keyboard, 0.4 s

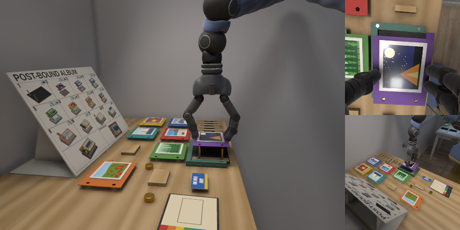R 116 220 685, 2 100 -1, 99 -2 -13, 75, tips 0 -49 176, 15 49 178, -15 49 178. Base. Camera 295, 0 23 97, 100 1 0

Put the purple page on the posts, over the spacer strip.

> f8 x15
